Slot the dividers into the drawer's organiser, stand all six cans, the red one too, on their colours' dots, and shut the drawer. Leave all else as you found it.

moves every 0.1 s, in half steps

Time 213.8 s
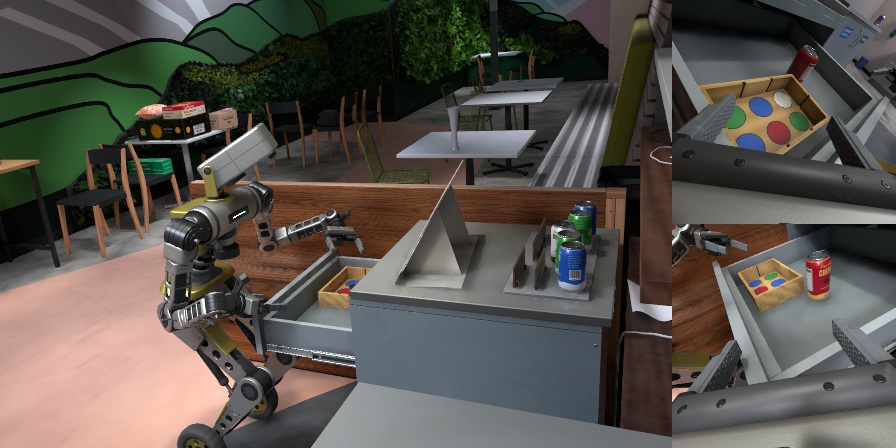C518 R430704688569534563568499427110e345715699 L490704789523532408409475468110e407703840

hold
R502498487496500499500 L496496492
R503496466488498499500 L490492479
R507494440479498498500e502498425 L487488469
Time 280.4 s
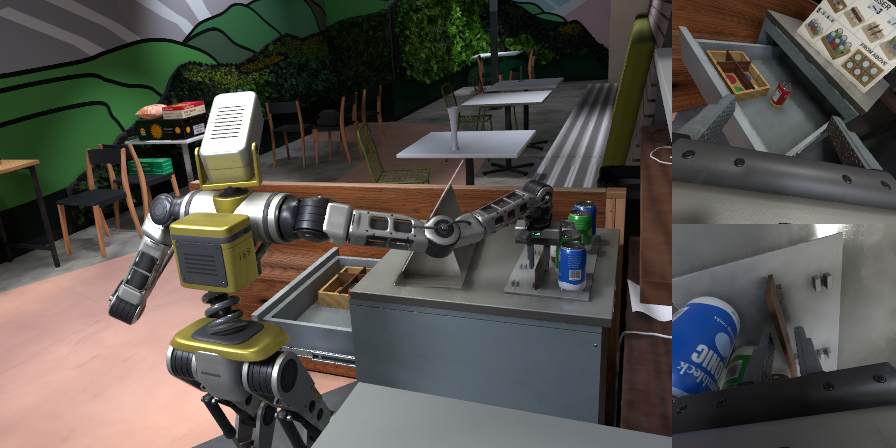C518 R619667624507598516410500543026e549625589 L408660706592532523531475408110e336671631

R500500500500500500474
hold
hold
hold
R500496500
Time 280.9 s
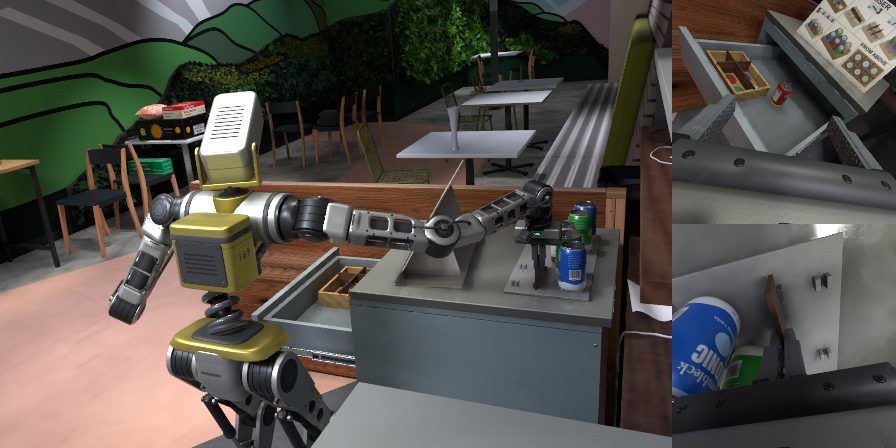C518 R619667624507598516410500543004e549625589 L408660706592532523531475408110e336671631

R500480500
R502458501
R504432512503502499500
R507416529507504497500
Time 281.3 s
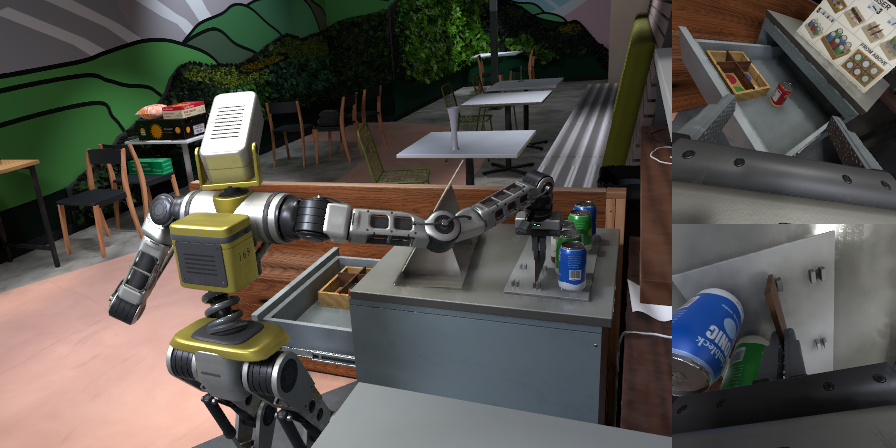C518 R620658625508598517410499544004e550622591 L409660706592532523531475408110e336671631

R510410550509506494500
R513410564512508493500
R509414573514510493500
R502416576516510491500
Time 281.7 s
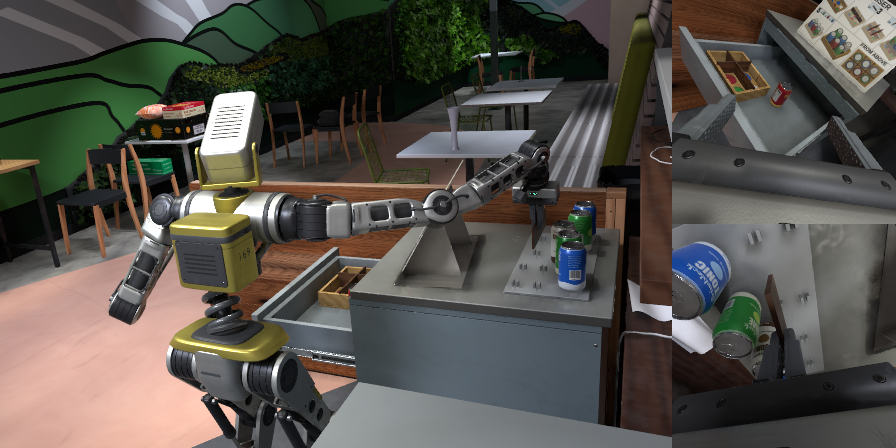C518 R622639638513596525413499549004e550611602 L408660706592532523531475408110e336671631

R492420577514510490500
R484422581514508490500
R479424582514508490500
R474424582514508490500
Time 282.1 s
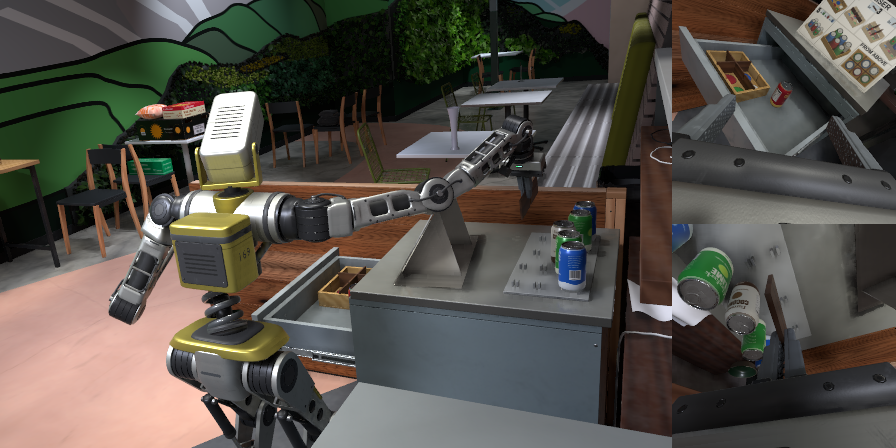C518 R619623654522592533416500555004e549605610 L408660706592532523531475408110e336671631

R471424577513508492500
R469424575513508492500
R468422573514508490500
R469422571517510489500
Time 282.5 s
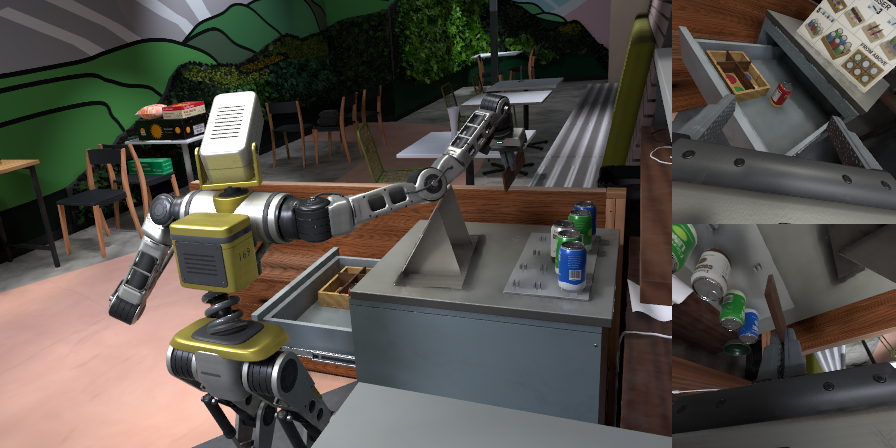C518 R613606671530587540420500560004e546600618 L408660706592532523531475408110e336671631

R470424567517510489500
R471428562514508490500
R478444548510506492500
R484462531506504494500
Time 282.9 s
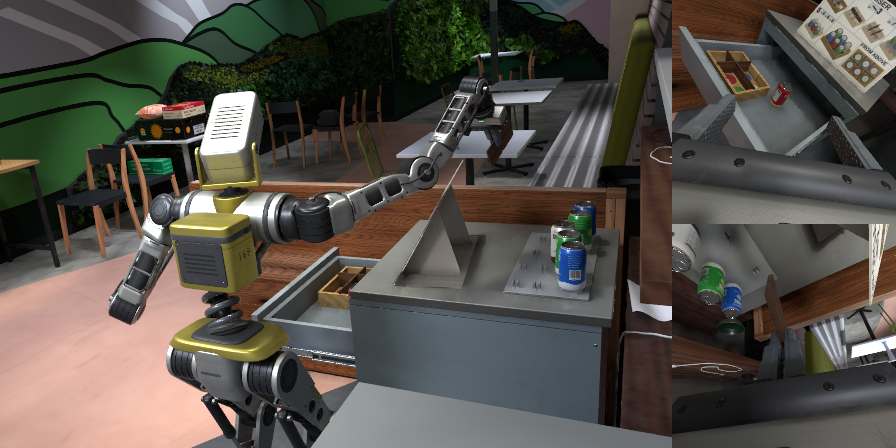C518 R607591683539580546424500565004e542594625 L408660706592532523531475408110e336671631

R494482516
hold
R500500500
hold
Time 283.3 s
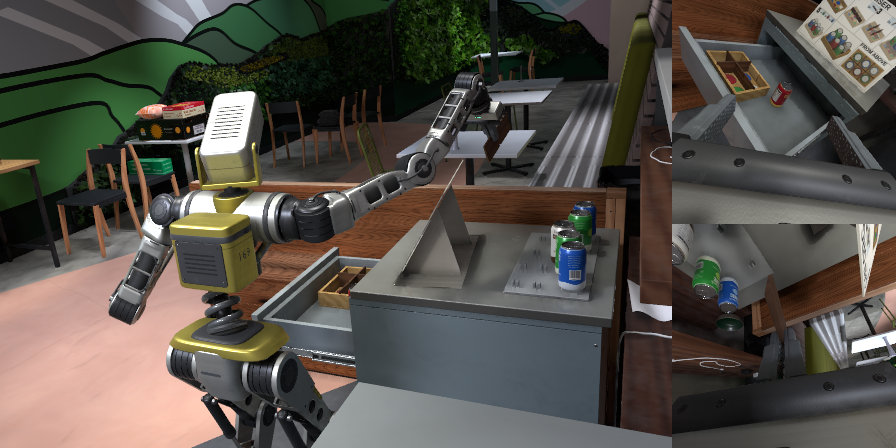C518 R606589685540579547424500565004e541592626 L408660706592532523531475408110e336671631

B500500501
B500500507
B500500517
B500500530
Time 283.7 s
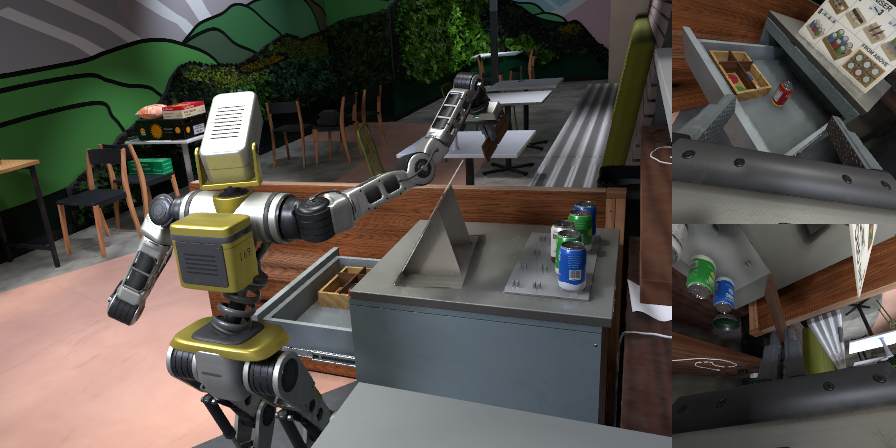C518 R604589689539579547423500564004e541593628 L406660706591532525533475409110e336671629

R498500503 L497500501 B500500542
B500500553
B500500562
R499498502 B500500569
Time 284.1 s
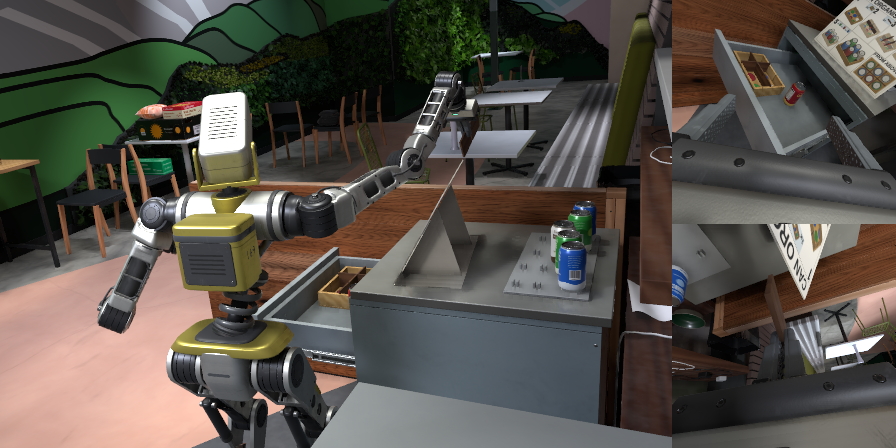C518 R589589716531579553414500551004e535592646 L391660702587532538547475415110e333670616

B500500574
R499500502 B500500577
B500500578
B500500577
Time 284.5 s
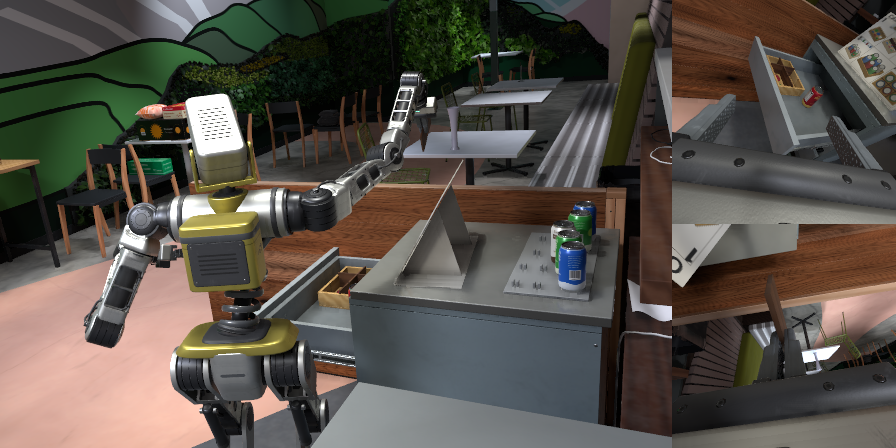C518 R560589751519579558405500531004e523592671 L370660693576532557565475428110e332670596

B500500573
B500500568
B500500560
B500500551
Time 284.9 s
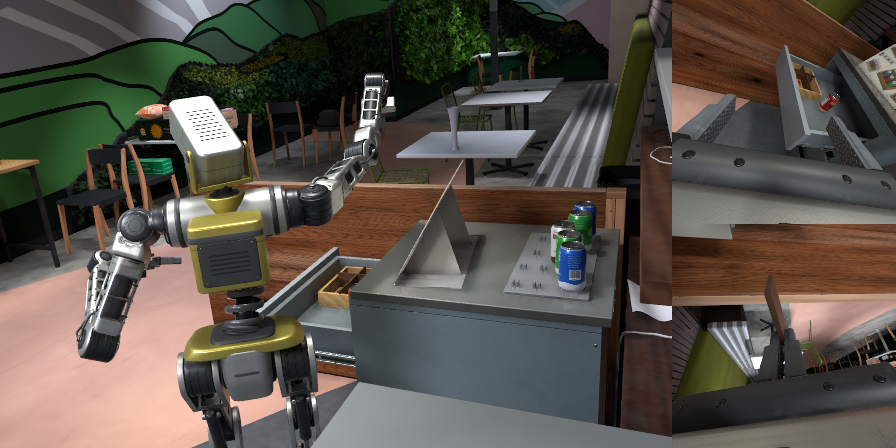C518 R527589776506579561401500511004e507592690 L353660681563532571578475443110e336670578

R501500498 B500500540
B500500529
R504500498 B500500516
R507500497 L502500501
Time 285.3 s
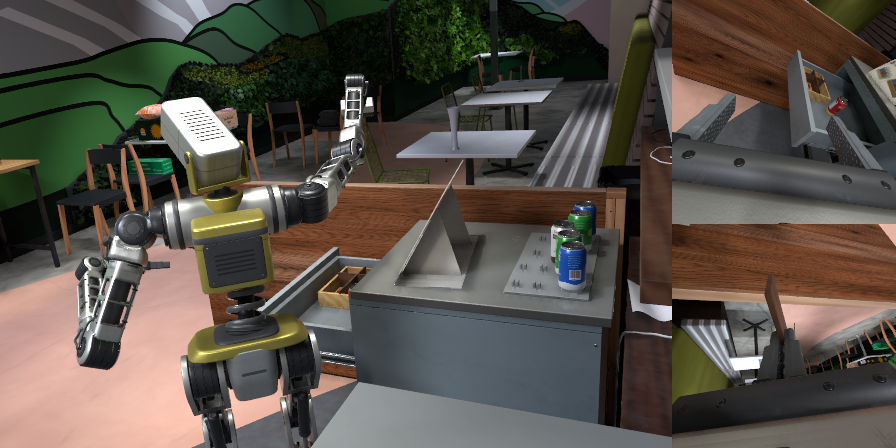C518 R511589785501579561400500502004e499593698 L346660674556532576583475450110e339670570

hold
hold
R497498501
L500500500
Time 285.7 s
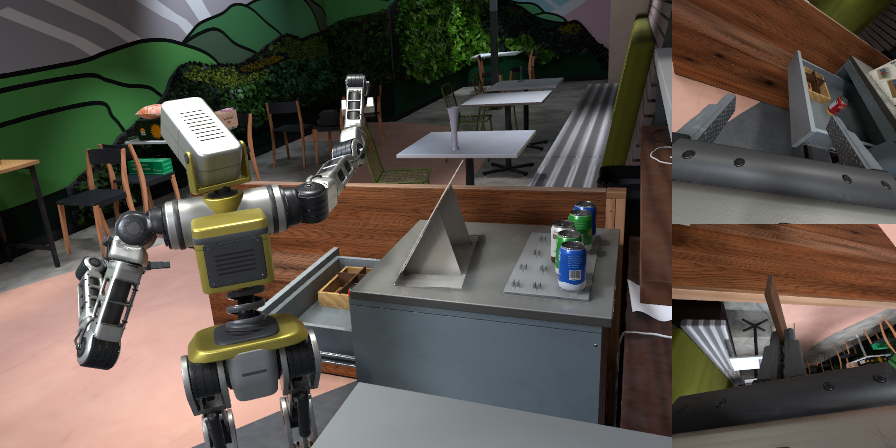C518 R511589785501579561400500502004e500593698 L346660674556532576583475450110e339671570

hold
hold
R498520496498494499500
R493544493497486501500
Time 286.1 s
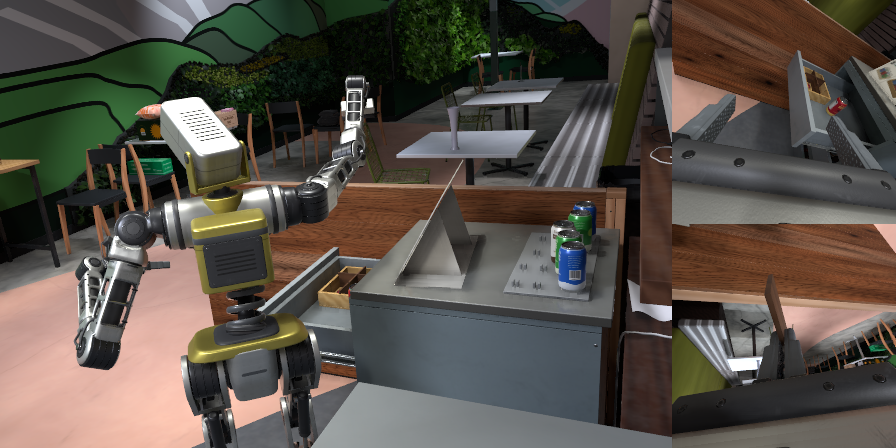C518 R511592784499580561400500499004e500594698 L346660674556532576583475450110e339670570

R491572489496478499500
R487592484494470498500
R483604479493466500500
R483608474493466500500
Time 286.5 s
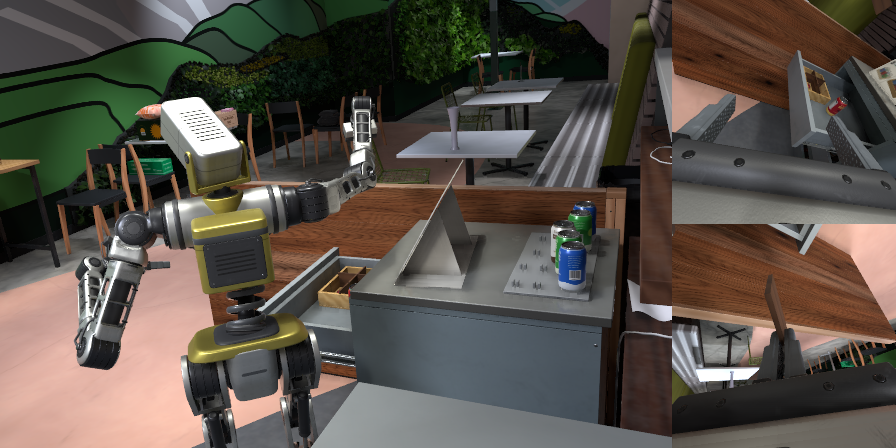C518 R508611781487582556403500477004e506611696 L346660674556532576583475450110e339671570

R484608470489466498500
R483608467487468494500
R483606464487470494500
R485606461487470494500
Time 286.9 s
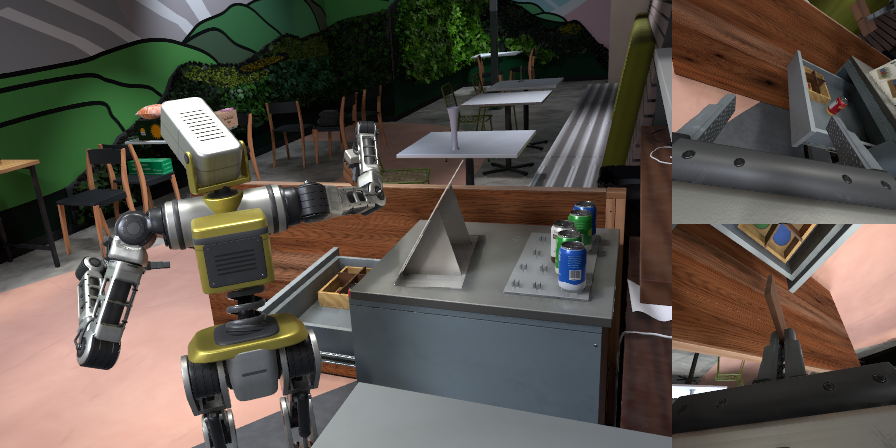C518 R504635774479587545411501455004e512627691 L346660674556532576583475450110e339671570

R486604460487470494500
R484604458488468492500
R483604460487468491500
R482606462487468491500
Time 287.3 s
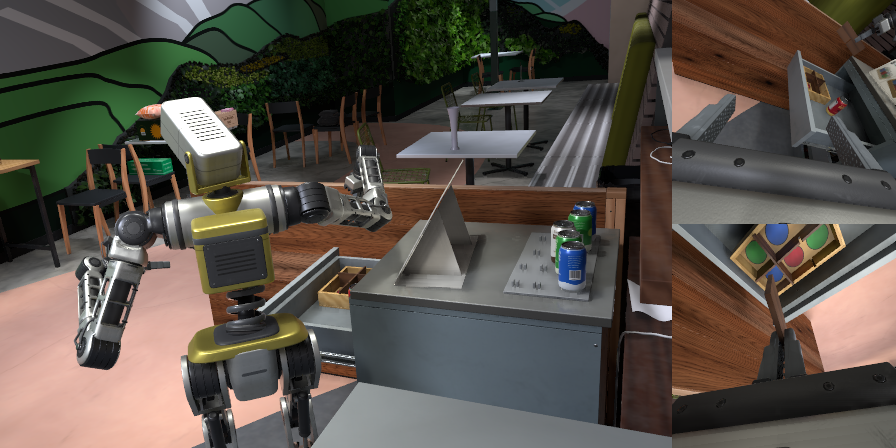C518 R501657765475592531424501436004e515637684 L346660674556532576583475450110e339671570

R482606466487468491500
R482606469488470489500
R482608473489472488500
R479608477492472487500
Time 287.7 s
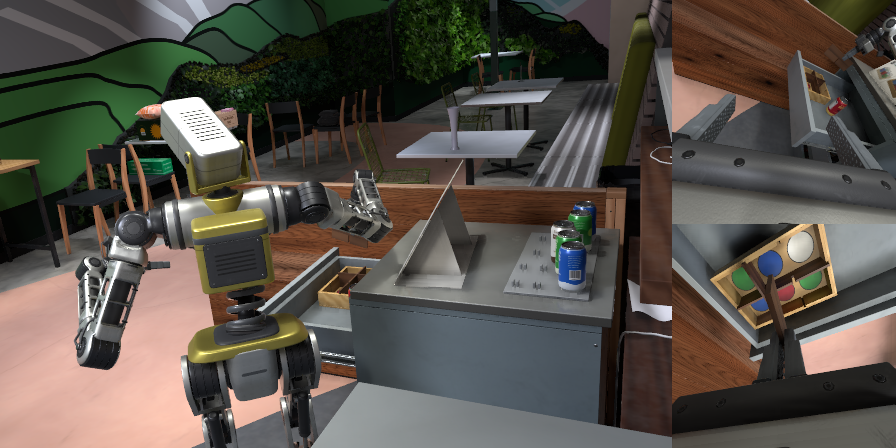C518 R497680759477596518440500420004e514645680 L346660674556532576583475450110e339671570

R478608478492472487500
R482606481492472487500
R484604484493478488500
R489596491496486492500
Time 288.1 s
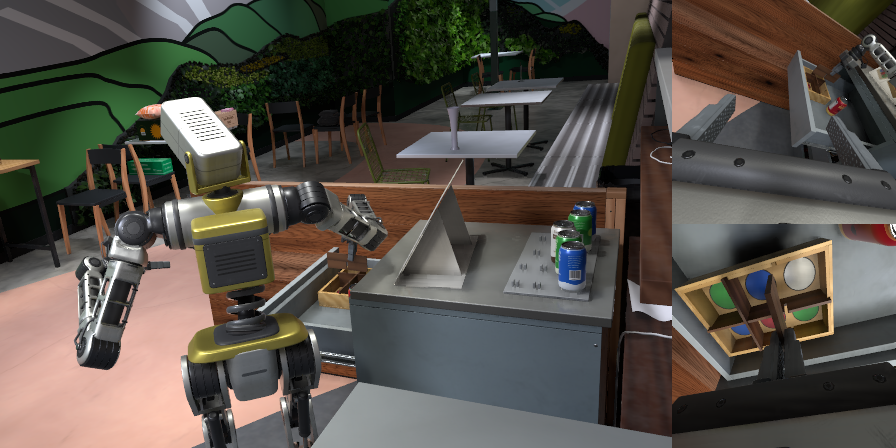C518 R493703755483598508455500410004e510651678 L346660674556532576583475450110e339671570

R494574494498492496500
R498548496
R500524500
hold
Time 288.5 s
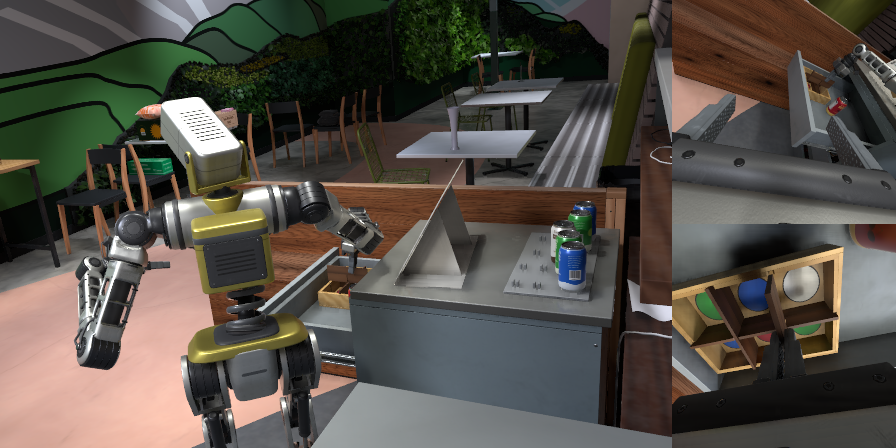C518 R492712754484598507458500409004e507653678 L346660674556532576583475450110e339671570

hold
hold
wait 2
R503504499499502494500
R503508499497502491500
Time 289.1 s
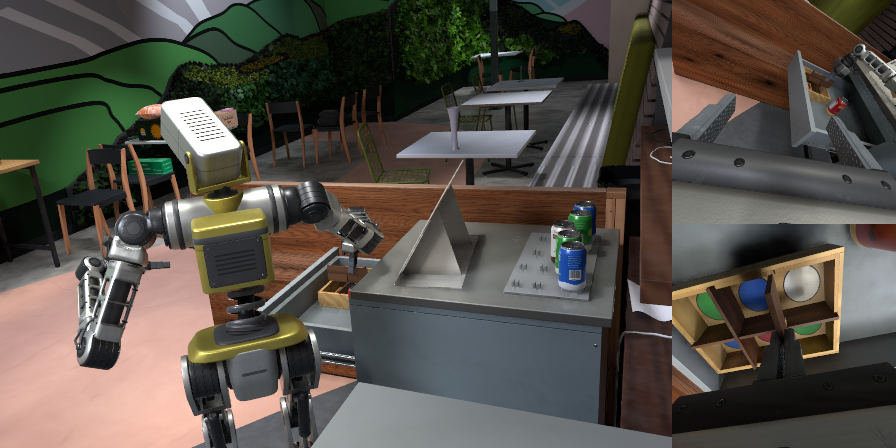C518 R493712755486599507457500410004e507653679 L346660674556532576583475450110e339671570

R500512500
R500514500498500496500
R497510501
R496504502502500501500
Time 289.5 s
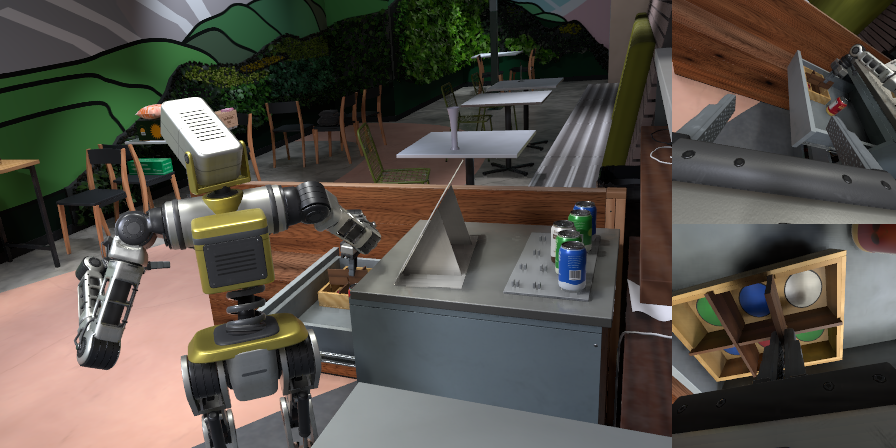C518 R493715755489599506457500410004e505653680 L346660674556532576583475450110e339671570

R499506502504500505500
R503514499504500508500
R503524499
R501534498501500503500
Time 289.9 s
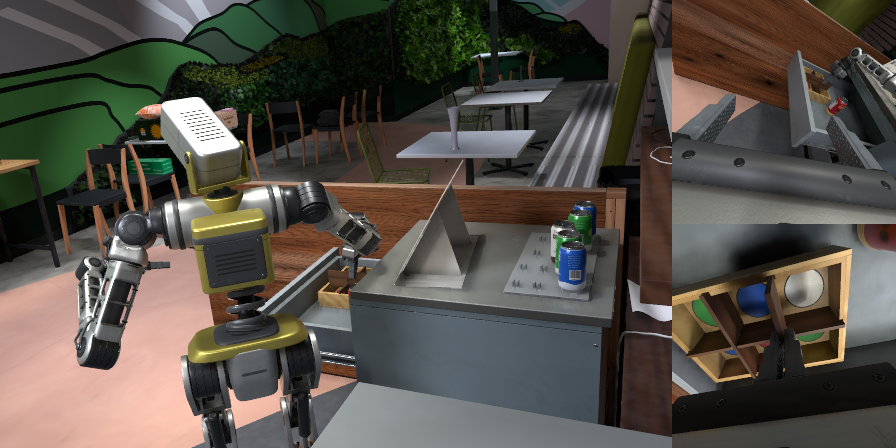C518 R493718755485599508457501410004e505654679 L346660674556532576583475450110e339671570

R500540500
R501542498
R500534500
R500524500
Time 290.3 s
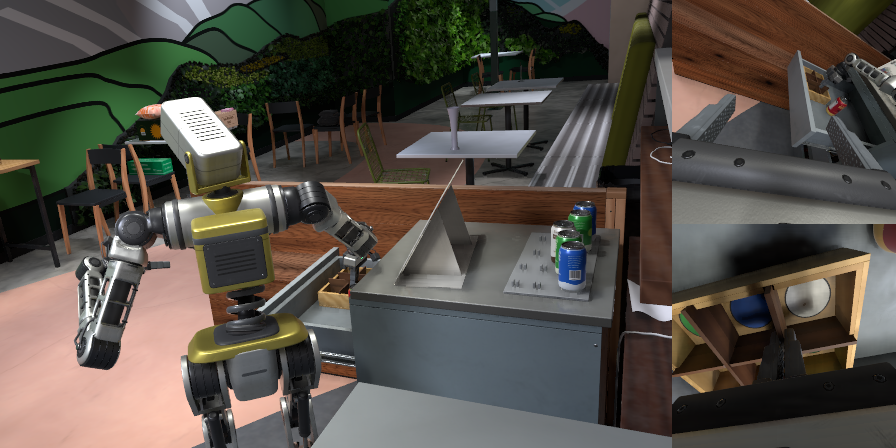C518 R493726755485598508457501410004e502655680 L346660674556532576583475450110e339671570

hold
R500502500
hold
hold
R500500500500500500522
